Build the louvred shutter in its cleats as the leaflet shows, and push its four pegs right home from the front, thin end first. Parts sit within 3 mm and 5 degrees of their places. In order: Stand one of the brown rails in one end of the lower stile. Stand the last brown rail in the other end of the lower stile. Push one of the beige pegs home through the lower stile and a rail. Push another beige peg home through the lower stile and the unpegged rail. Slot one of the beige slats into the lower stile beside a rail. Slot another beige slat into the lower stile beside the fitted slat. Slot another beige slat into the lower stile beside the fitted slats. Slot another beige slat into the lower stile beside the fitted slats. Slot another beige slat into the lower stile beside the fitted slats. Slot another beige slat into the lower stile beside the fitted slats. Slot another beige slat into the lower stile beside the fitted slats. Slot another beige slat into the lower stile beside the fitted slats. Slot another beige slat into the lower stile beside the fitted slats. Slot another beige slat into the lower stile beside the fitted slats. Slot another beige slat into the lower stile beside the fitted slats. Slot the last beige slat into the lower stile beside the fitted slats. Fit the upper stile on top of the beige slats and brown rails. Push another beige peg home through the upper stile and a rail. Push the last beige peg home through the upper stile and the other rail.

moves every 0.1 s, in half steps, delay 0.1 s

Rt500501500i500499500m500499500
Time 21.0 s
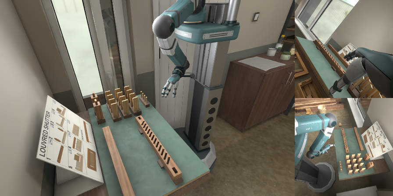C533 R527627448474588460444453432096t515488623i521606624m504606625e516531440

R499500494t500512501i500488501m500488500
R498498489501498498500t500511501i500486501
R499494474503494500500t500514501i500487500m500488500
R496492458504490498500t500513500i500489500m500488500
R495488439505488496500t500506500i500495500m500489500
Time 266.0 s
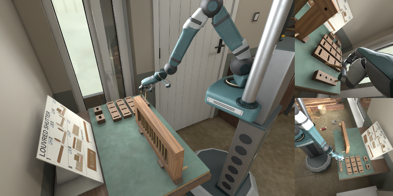C533 R490633473476593527403478492000t517536606i519555608m506544563e573513456

R510492480470520497500
R510494480471522496500
R510494480472522497500
R510494480472522497500
R510494480472522497500
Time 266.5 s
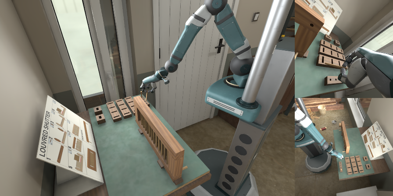C533 R493632467482598505403481517000t517536606i519555608m506544563e576511454

R510494480472522497500
R511494478472524497500
R513494479474524495500
R513494479474524495500
R511494478474524495500
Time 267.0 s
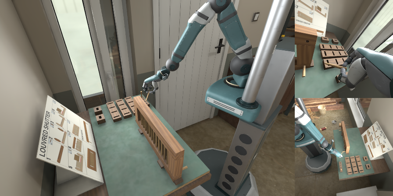C533 R496630460484597483410492542000t517536606i519555608m506544563e579509453

R511496478474524495500
R513496479475524494500
R511494478475524494500
R512494477475526494500
R512496477475526494500
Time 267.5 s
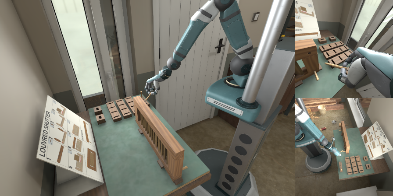C533 R499628454482591464422509562000t517536606i519555608m506544563e582507451

R512496477476526495500
R512496477478526493500
R514494478476526492500
R512494477478528493500
R513496475478528493500
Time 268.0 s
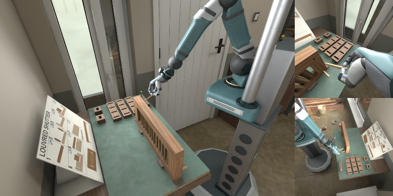C533 R502627447475583449441529576000t517536606i519555608m506544563e585505449

R512496474479526492500
R509496474479524492500
R505496474482522491500
R496496475485518494500
R489496477488514496500
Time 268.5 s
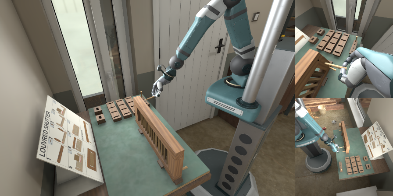C533 R504625440468574441463547580000t517536606i519555608m506544563e588504447

R486498482492508497500
R485500489
hold
hold
hold
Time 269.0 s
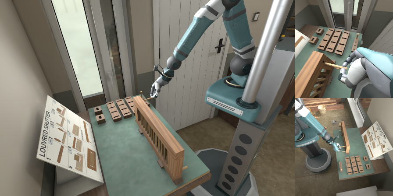C533 R501625437466572440468551580000t517536606i519555608m506544563e586505446

hold
hold
R500500500
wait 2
R498500499500502500500
hold
R498500499498502499500
R497500500498504499500
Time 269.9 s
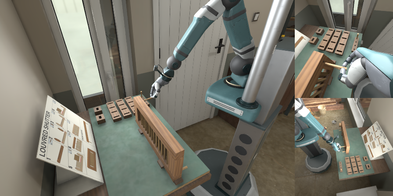C533 R501625437465572440468551580000t517536606i519555608m506544563e586505445

R496500499498504499500
R497500498498504499500
R495500496
R494500498498502499500
R492500497
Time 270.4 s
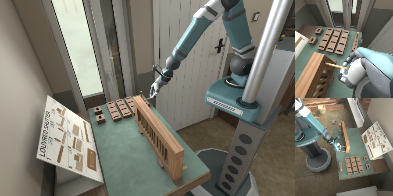C533 R499625436464571440471553580000t517536606i519555608m506544563e585505445

R492500497
hold
R497500498
hold
hold
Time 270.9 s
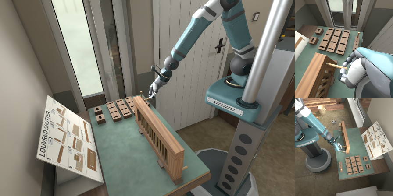C533 R498625435465571439472554579000t517536606i519555608m506544563e584506445

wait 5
R496500499
R491500496
R486500492499500502500
R483500493
R483500493
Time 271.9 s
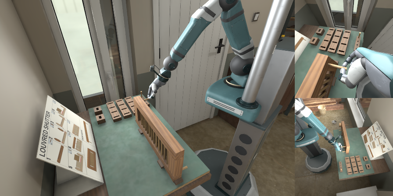C533 R496625434464571439471554579000t517536606i519555608m506544563e583506445

R483500493
R488500493498500499500
R489500495
R492500497
R497500498
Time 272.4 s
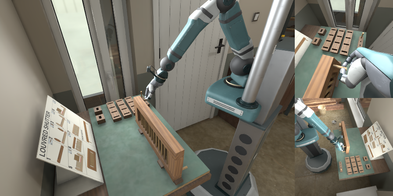C533 R492625433464570439471554579000t517536606i519555608m506544563e580508444

R498500499
hold
hold
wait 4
Rt501502499i501497498
Rt499500500i500499500
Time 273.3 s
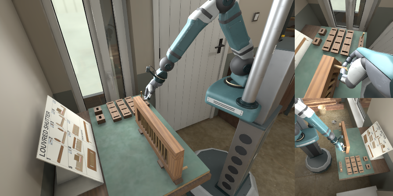C533 R491625432464570438471555579000t517536606i519554608m506544563e580508444

Rt500498500i500502500
Rt500496501i499504500
Rt501492500i499510499m500499503
Rt500493500m500500506
Rt500498500m500499507
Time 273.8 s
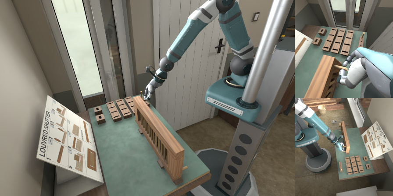C533 R491625432464570438471555579009t517529606i518562608m506544565e580508444

Ri500501500m500500506
R503498502m500500505
R511498505m500500504
R518496509502498501500
R526492512503496502500
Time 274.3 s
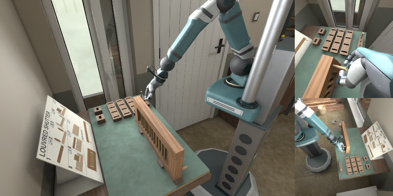C533 R493625433464571439471554579010t517529606i518565607m506543573e580508444

R523488512506492502500
R516486509508488503500
R508482503509482504500
R504478501512478507500
R503474502515476506500
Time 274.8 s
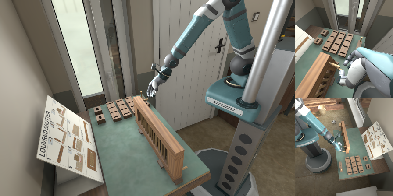C533 R497621435469574440460547579010t517529606i518565607m506543574e586505445

R504474505517472507500
R501478508518470509500
R501486513521472508500
R498492516521472508500
R496496519521472508500
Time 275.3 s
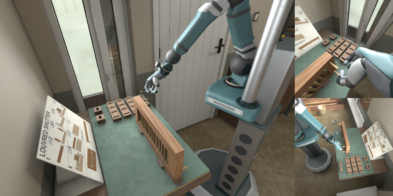C533 R498616438478582447437530572010t517529606i518565607m506543574e591503446

R496502522523474509500
R494506525523474509500
R493510527524474508500
R491510528524474508500
R491512528524476508500
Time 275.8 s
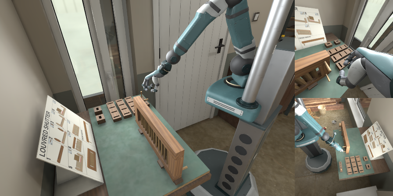C533 R497618445484591461419510558010t517529606i518565607m506543574e590503447

R493512530525476506500
R493512530527476507500
R494512528527476507500
R495512526527476507500
R494512528528478506500
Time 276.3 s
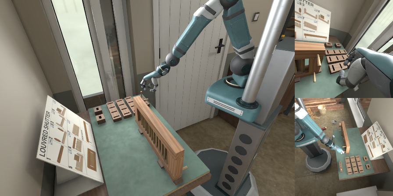C533 R495621453484597481408492538010t517529606i518565607m506543574e586505449

R494512528528478506500
R494514525528478506500
R494514525529478504500
R495512526529478504500
R495512526529480504500
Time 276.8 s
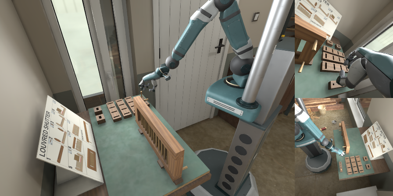C533 R493625461481598504403481513010t517529606i518565607m506543574e582507451

R495512526529480504500
R495514526529480504500
R495514526529480504500
R495514526530480503500
R495514526530482503500
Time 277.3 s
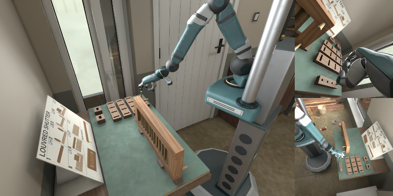C533 R491628469475593527403478488010t517529606i518565607m506543574e578509453

R494514525532482504500
R495514526532482504500
R494514528532482504500
R495516526532484501500
R494516528532484501500
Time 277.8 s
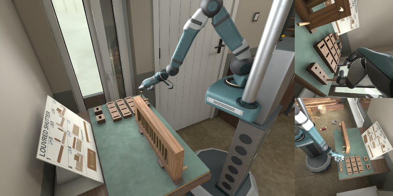C533 R489632477466581548408482465010t517529606i518565607m506543574e572513456

R493516530533484502500
R492516531533486502500
R488514533532488501500
R483514537527490500500
R476514539520496500500
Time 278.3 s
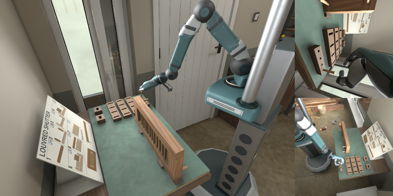C533 R486635486458564565414495450010t517529606i518565607m506543574e566519459

R473518540513498499500
R473526537508500499500
R481532526503502500500
R492534511
R498530503
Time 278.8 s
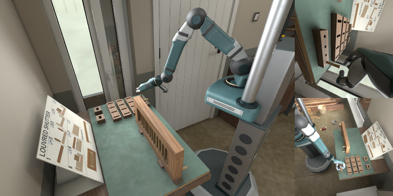C533 R480642495459558570414500449010t517529606i518565607m506543574e559527464

R500524500
R500514500
R501506498
hold
hold
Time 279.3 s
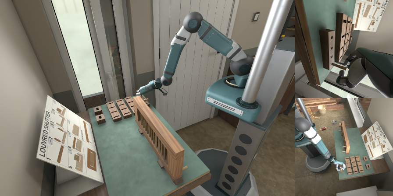C533 R480647494458558570414500449010t517529606i518565607m506543574e556531465

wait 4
R499500502502500501500
Rt500505500i500495500
hold
hold
R500500500i501495500
